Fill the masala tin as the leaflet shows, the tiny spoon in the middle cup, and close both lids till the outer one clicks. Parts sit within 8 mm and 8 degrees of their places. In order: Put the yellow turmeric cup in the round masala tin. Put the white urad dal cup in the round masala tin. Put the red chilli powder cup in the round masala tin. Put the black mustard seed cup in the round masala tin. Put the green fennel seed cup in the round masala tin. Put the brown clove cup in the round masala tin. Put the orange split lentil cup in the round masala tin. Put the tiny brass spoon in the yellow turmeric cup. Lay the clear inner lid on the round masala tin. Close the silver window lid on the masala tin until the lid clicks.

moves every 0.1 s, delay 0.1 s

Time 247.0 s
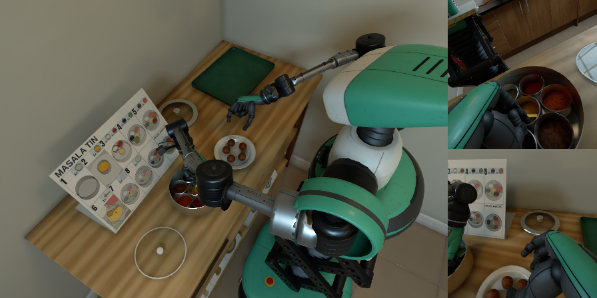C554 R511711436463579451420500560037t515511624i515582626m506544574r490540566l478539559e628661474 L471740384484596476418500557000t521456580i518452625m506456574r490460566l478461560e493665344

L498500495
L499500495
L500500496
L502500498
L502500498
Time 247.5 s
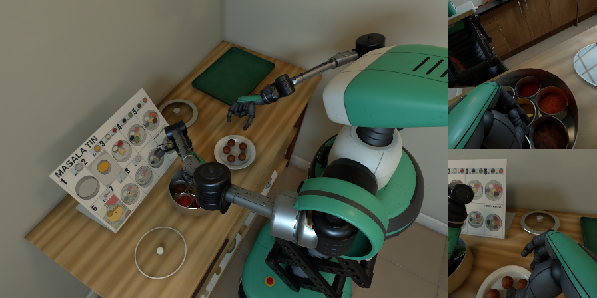C554 R511711436463579451420500560037t515511624i515582626m506544574r490540566l478539559e628661474 L471740382484596476418500557000t521456580i518452625m506456574r490460566l478461560e492665342

L502500498
L502500497
L502500497i499499500
hold
hold
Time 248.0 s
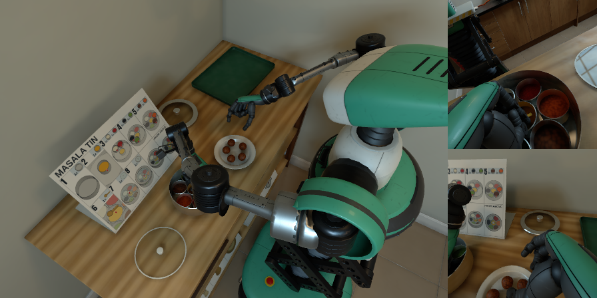C554 R511711436463579451420500560037t515511624i515582626m506544574r490540566l478539559e628661474 L472740381484596476418500557000t521456580i517454624m506456574r490460566l478461560e491665340

hold
L500496501i500498501e500495501
L499493501e499493501
L499487501
L501483501
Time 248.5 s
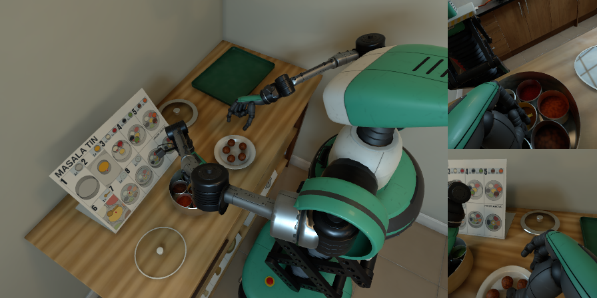C554 R511711436463579451420500560037t515511624i515582626m506544574r490540566l478539559e628661474 L471738381484596476418500557000t521456580i518453624m506456574r490460566l478461560e490663340

L504480502501500500500
L508481503502500499500
L512483505502500498500
L512486506502500498500
L507492504
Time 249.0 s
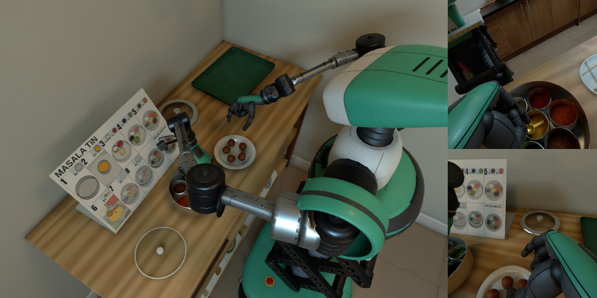C554 R511711436463579451420500560037t515511624i515582626m506544574r490540566l478539559e628661474 L475729383485596478418500557000t521456580i518452625m506456574r490460566l478461560e488658337

hold
hold
L501506494497500502500
L501512489494500504500
L501516488493500505500
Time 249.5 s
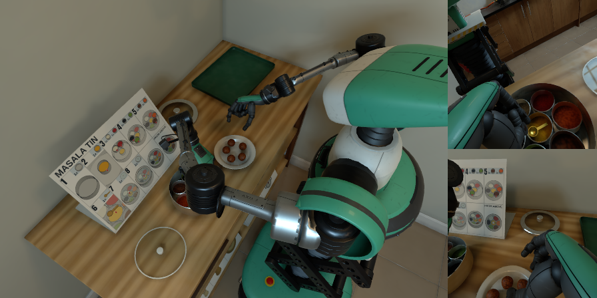C554 R511711436463579451420500560037t515511624i515582626m506544574r490540566l478539559e628661474 L476729382484596476418500557000t521456580i518452625m506456574r490460566l478461560e488658337

L500516490494500504500e503504504
L500516494
L500515498499500501500
L501514499
L500511500
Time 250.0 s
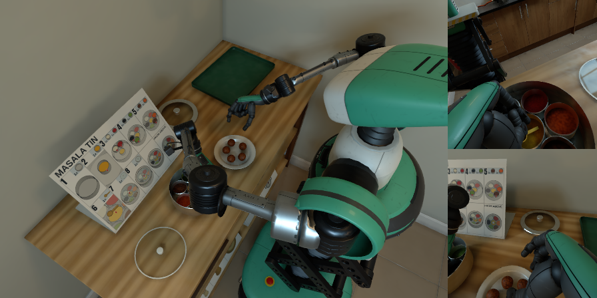C554 R511711436463579451420500560037t515511624i515582626m506544574r490540566l478539559e628661474 L476738379479593470418500557000t521456580i518452625m506456574r490460566l478461560e489661338

L499507500
L498503501
L497500502
L497500501
L499497500
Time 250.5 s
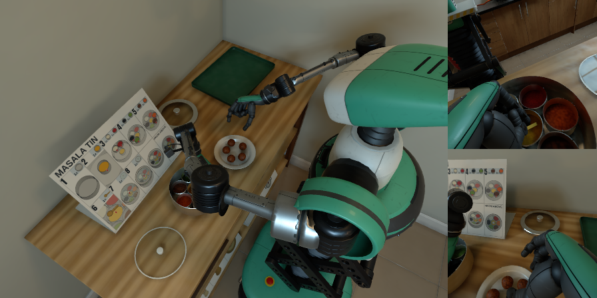C554 R512711436463579451420500560037t515511624i515582626m506544574r490540566l478539559e628661474 L476740379479593470418500557000t521456580i518452625m506456574r490460566l478461560e490663340

L500493499i499500500
L501487499
L501482500
L501479505503500498500
L501480510506500496500
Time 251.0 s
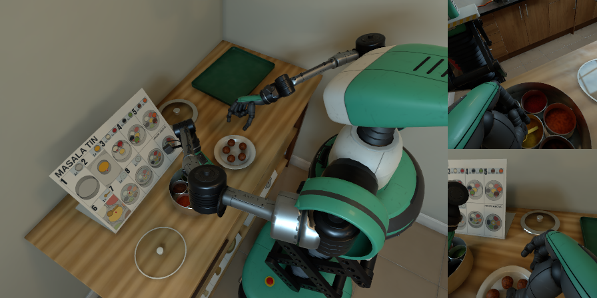C554 R511711436463579451420500560037t515511624i515582626m506544574r490540566l478539559e628661474 L476734379479593470418500557000t521456580i517452625m506456574r490460566l478461560e489661338

L501483510507500495500
L502487509506500495500
L501493506
L500498502501500499500
hold
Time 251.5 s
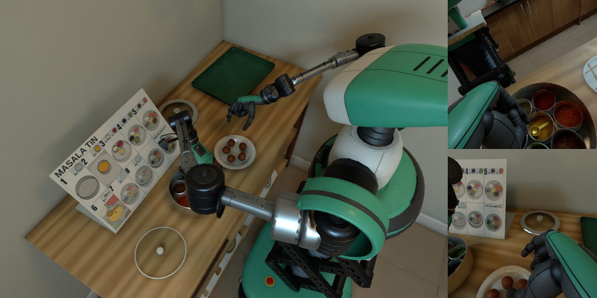C554 R511711436463579451420500560037t515511624i515582626m506544574r490540566l478539559e628661474 L476727384486597479418500557000t521456580i517452625m506456574r490460566l478461560e488658336

hold
L500507493498500502500e499499499
L500514487495500504500e499501498
L500516487495500504500
L500516490496500503500
L500515494
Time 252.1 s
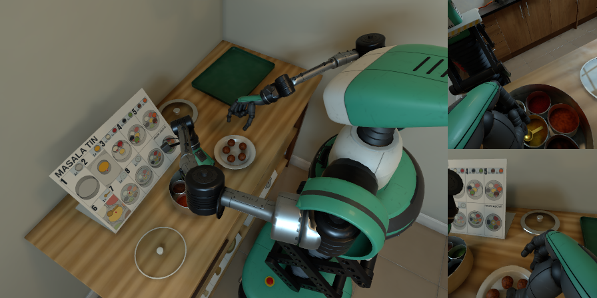C554 R512711436463579451420500560037t515511624i515582626m506544574r490540566l478539559e628661474 L476732380482595474418500557000t521456580i517452625m506456574r490460566l478461560e487659336

L500514498499500501500
L500513500
L500511501
L500507501
L498503501
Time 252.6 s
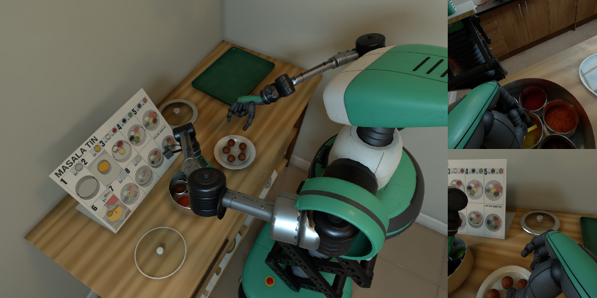C554 R511711436463579451420500560037t515511624i515582626m506544574r490540566l478539559e628661474 L476740378480594472418500557000t521456580i517452625m506456574r490460566l478461560e489663337

L497501501
L497501501
L497501501
L497501501
hold
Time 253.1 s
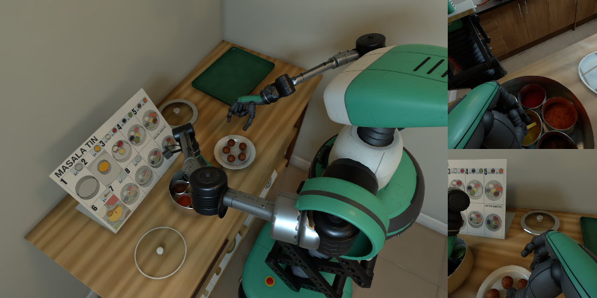C554 R512711436463579451420500560037t515511624i515582626m506544574r490540566l478539559e628661474 L475740379480594472418500557000t521456580i517452625m506456574r490460566l478461560e489663338

hold
hold
hold
hold
L501498499
L502494499
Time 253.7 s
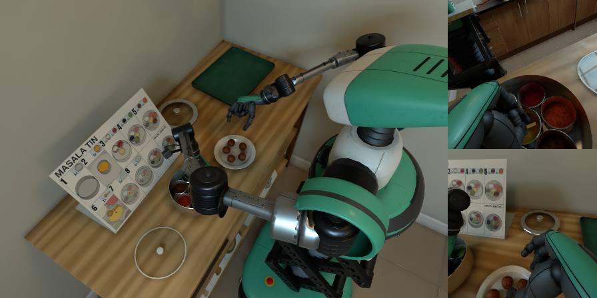C554 R512711436463579451420500560037t515511624i515582626m506544574r490540566l478539559e628661474 L475740379480594472418500557000t521456580i517452625m506456574r490460566l478461560e490663338

L501488499
L500483500
L501480504502500498500
L502479509504500497500e498488500
L502482511505500496500
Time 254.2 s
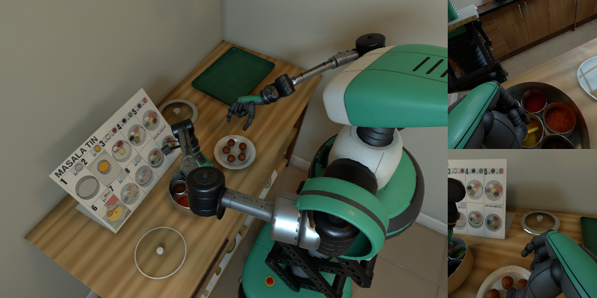C554 R511711436463579451420500560037t515511624i515582626m506544574r490540566l478539559e628661474 L475733380481595474418499557000t521456580i517452625m506456574r490460566l478461560e488660336

L502486511505500497500
L502492507503500498500
hold
L500499500
hold
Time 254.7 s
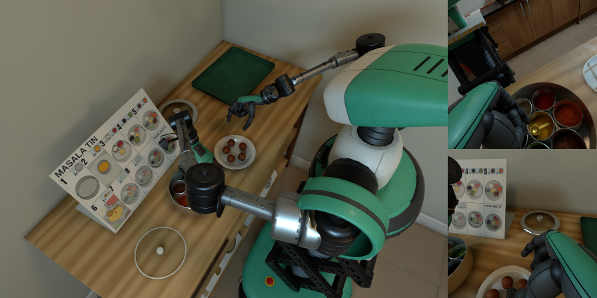C554 R511711436463579451420500560037t515511624i515582626m506544574r490540566l478539559e628661474 L476727384485597480418500557000t521456580i517452625m506456574r490460566l478461560e488657336

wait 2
Lt500499502i500497501
Lt499501515i498483504
Lt497517537i497463504
Lt495545540i498452499l501500500
Lt496551526i500464497
Lt498538507i501477495
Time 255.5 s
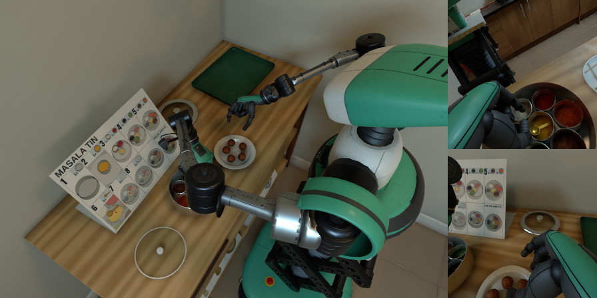C554 R511711436463579451420500560037t515511624i515582626m506544574r490540566l478539559e628661474 L476727384485597480418500557020t518472617i514417629m506456574r490460566l478461560e488657336

Lt499518498
Lt499507498
hold
hold
hold
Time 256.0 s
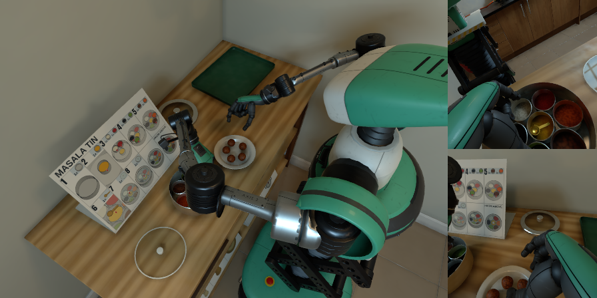C554 R511711436463579451420500560037t515511624i515582626m506544574r490540566l478539559e628661474 L476727384485597480418500557070t515512623i515398625m506456574r490460566l478461560e488657336

L500495500500495500500t500492501i499504500
L499490499499491500500t500486501i499510500
L497486496498486501500t500485501i500510500
L496485493498483501500t500487500i500507499
L494486490498481501500t500487500i500508499
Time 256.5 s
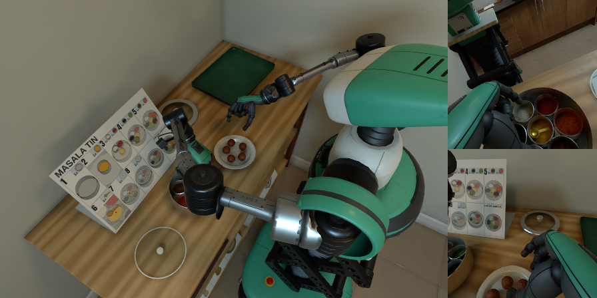C554 R511711436463579451420500560037t515511624i515582626m506544574r490540566l478539559e628661474 L476723383488596475410500544050t515498624i515409626m506456574r490460566l478461560e487656335

L492488487498480501500t500486500i500512500e493494485
L491491485498480500500t500488500i500512500
L490493482498481500500t500501500i500502500
L488495480497481500500t500499500i500502500m500500498r500500498l501500498
L488496480497481500500t500501500i500503500m501500500r501500500l501500500
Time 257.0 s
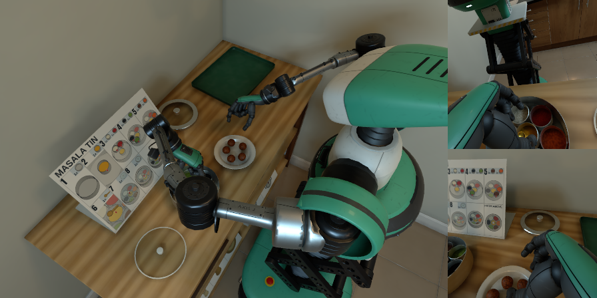C554 R511711436463579451420500560037t515511624i515582626m506544574r490540566l478539559e628661474 L471718375497595469400500509031t515485624i515420625m506456574r490460566l478461560e484654325

L488497480498481500500t500497500i500505500m500500501r500500501
L488498479498481499500t500496500i500505500m500500501r500500501
L488499478498481499500m500500499r500500499l500500499e498498478
L488500479498481499500t500499500m499500500r500500499l500499500
L488500479497481499500t500498500i500503500m499500500
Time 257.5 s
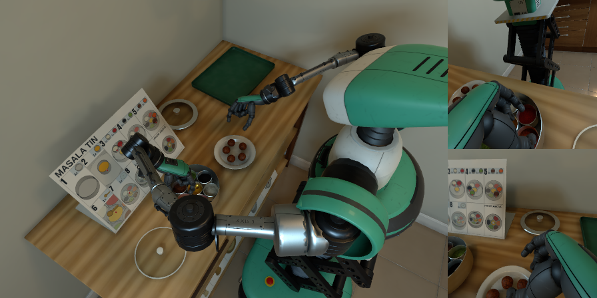C554 R511711436463579451420500560037t515511624i515582626m506544574r490540566l478539559e628661474 L465716364509593465404500474025t515481624i515426625m506456574r490460566l479461559e482654313

L488502479497481499500t500498500i500503500m500500499r500500499l500500499
L487502479498481499500t500499500i500499500m501500501r500500501l500501500
L487502478498481499500i500499500
L487503478498480499500m500500501l500500501
L488504479499481499500
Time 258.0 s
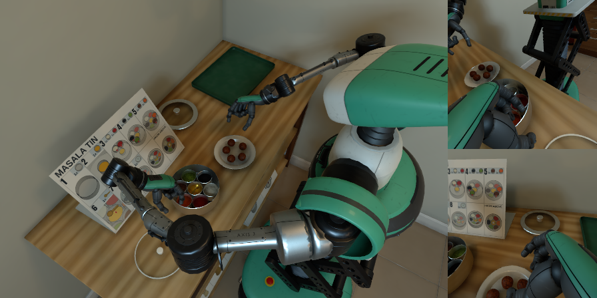C554 R511711436463579451420500560037t515511624i515582626m506544574r490540566l478539559e628661474 L458717352524591467419500441023t515480624i515427625m507457574r490460566l479462560e482655302

L488504479499481498500e503500481
L488504479498481498500
L488506479498481498500
L489507478499481498500
L488507478499481498500
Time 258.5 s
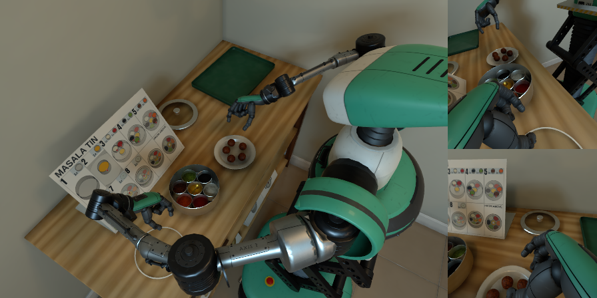C554 R511711436463579451420500560037t515511624i515582626m506544574r490540566l478539559e628661474 L452720342538589475445500417023t515480624i515427625m506457574r490460566l478461560e484656292

L489508479499481498500
L489510480499481498500
L490511481499480498500
L491512483500480498500
L493513485500481498500e506502485
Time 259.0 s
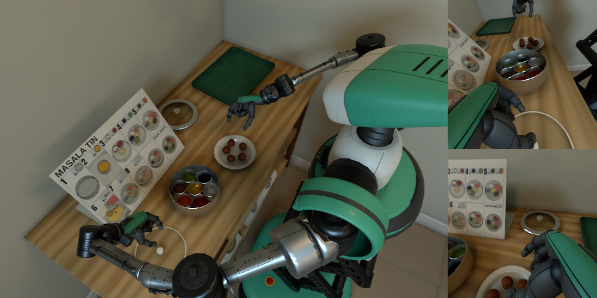C554 R511711436463579451420500560037t515511624i515582626m506544574r490540566l478539559e628661474 L447725331548587489478500402023t515480624i515427625m506457574r490460566l478461560e487659283

L494515487500482498500
L495516491500482498500
L497515494500485498500
L499511497500489499500
L500506499
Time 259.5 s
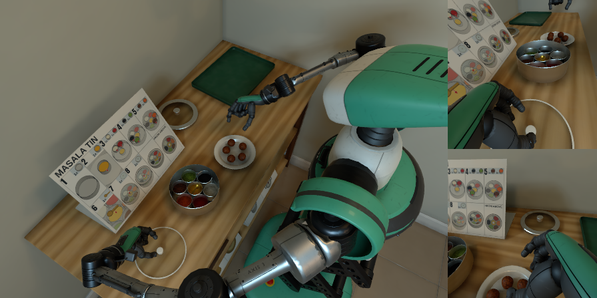C554 R511711436463579451420500560037t515511624i515582626m506544574r490540566l478539559e628661474 L444733327553585505509500400023t515480624i515427625m506457574r490460566l478461560e490661276

L501502500
hold
hold
L503510500
L506521500t500497500i500503500
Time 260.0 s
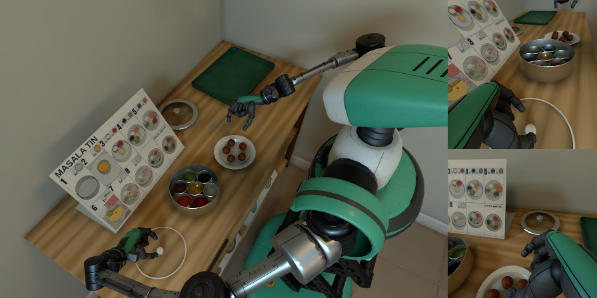C554 R511711436463579451420500560037t515511624i515582626m506544574r490540566l478539559e628661474 L444734327552585506512500401023t515480624i515427625m506457574r490460566l478461560e491662275

L506525500t500495500i500505500
L503522500t500495500i500505500
L501513500t500495500i500505500e501511504
Lt500496500i500505500
Lt500496500i500505500
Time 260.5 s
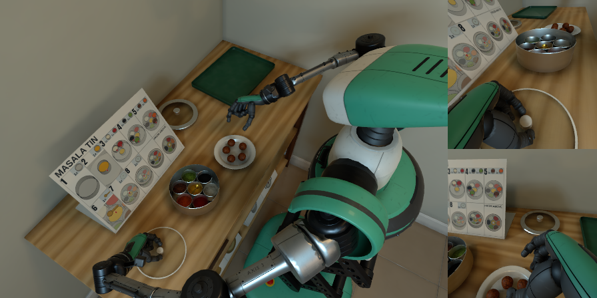C554 R511711436463579451420500560037t515511624i515582626m506544574r490540566l478539559e628661474 L446745327552585506512500401014t515474624i515433626m506457574r490460566l478461560e491667277

Lt500496500i500506500
Lt500496500i500506500
Lt500500499i500502500
Lt500495498i501506498m500500499r500500499l500500499
Lt501489497i502511496m500500497r500500497l501500497
R499500501t500502500i500498500 L500498500t501484496i502514495
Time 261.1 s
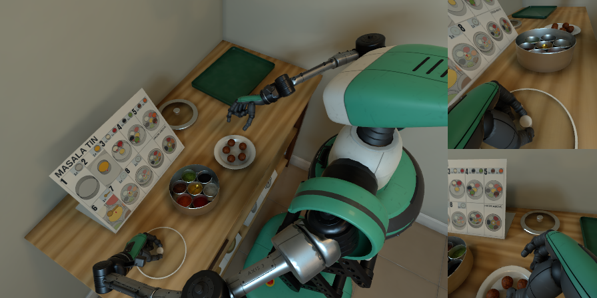C554 R511711436463579451420500560037t515511624i515582626m506544574r490540566l478539559e628661474 L446744327552585506512500401009t515471624i515438626m506457574r490460566l478461560e491667277

R491500506500502500500t500504500i500496500 L501490501m500500497r500500497l501499497
R482500513500505500500t500504500 L502479503500499500500m500500497r500500497l501500497
R471500521500508500500t500502500 L505469511500496500500m500500497r500500497l501500498
R463501526500509501500t500507499i500493499m500500499r500500499l501500499 L510462520501493500500m500500497r500500497l500500498
R459504529499510501500t500501500i500498500m500500501r500501500l501500500 L514462528501490500500
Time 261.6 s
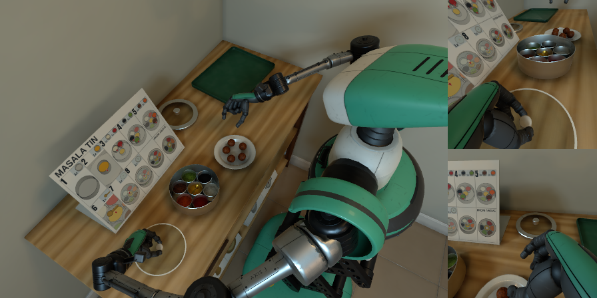C554 R504711441460579453424500565031t515515624i515579626m506544574r490540566l478539559e622664475 L447737329552585507514500401007t515470624i515439625m506456569r490460561l479461555e493663272

R458506530500511501500t500506499i500493499m500500499r500500499l500500499 L516465531500489500500m500500497r500500497l500500498
R459508529500512501500t500498500i500502500m500500501r500500501l500500501e465513496 L517468535500489500500
R459511529500512501500e465510495 L518472538501489499500t502485496m500500497r500499498l500499498
R459514529500511501500e464513492 L520478540501489499500
R460516528501511501500e464515489 L521484542501488500500
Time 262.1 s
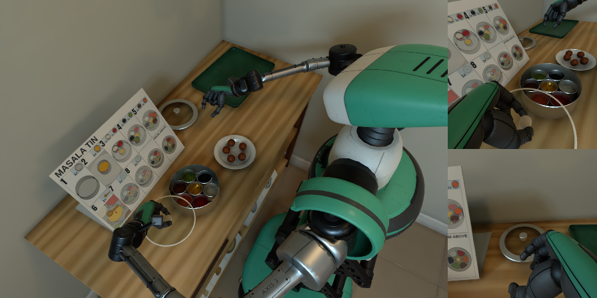C554 R482715457451578460438501578027t515518624i515576625m506543574r490540566l479539560e604671474 L456719347549585517533500406007t515470624i515439625m507456565r491460558l479460553e499656262

R461518528501511501500 L522491543501488500500t502486496m500499498r499499499l500499499
R461520528501512501500 L522497544500488500500e494496507
R462522526500512501500 L522505543500489500500e491498511
R465521524500511501500 L520509541501489500500r500498499e489500514
R472517520501508501500 L516510532501491499500
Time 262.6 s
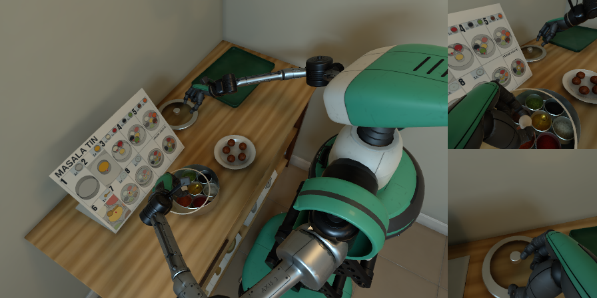C554 R461725473444577470454501589029t515517624i515577625m506544575r490540566l479539560e584678466 L467715370544585527552500415008t515470624i515439625m507455563r490459557l478459551e497654264

R480512514501506501500 L511507521501494500500
R490505507501504501500 L506503510
R498501502 L503501503500499500500
hold
hold
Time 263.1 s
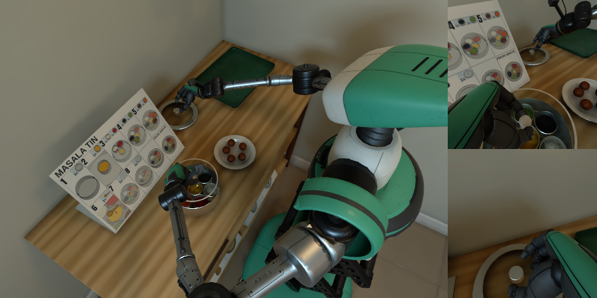C554 R452731479440576476462500593029t515517624i515577625m506544575r490540566l479539560e574680459 L473719380542585532560501420008t515470624i515439625m507455563r490457556l478459551e494655268

hold
hold
L499500499
hold
hold
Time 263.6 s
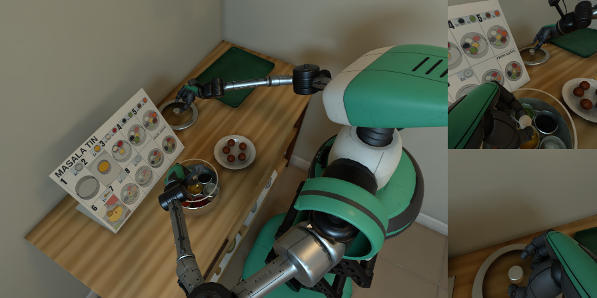C554 R452731479440577476463500593029t515517624i515577625m506544575r490540566l479539560e574680459 L472719380542585532560500420008t515470624i515439625m507455563r490457556l478459551e494655268

hold
L500508500
L500517500
L501520500
L500518500
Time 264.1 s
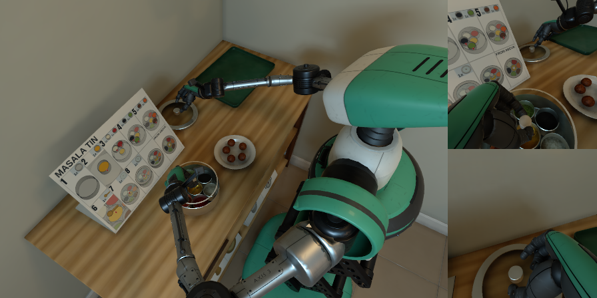C554 R452731479440577476463500593029t515517624i515577625m506544575r490540566l479539560e574680459 L472724380542585532560500420008t515470624i515439625m507455563r490457556l478459551e493656269

L500517499
L500516500
L500516500
L500514500
L500509499
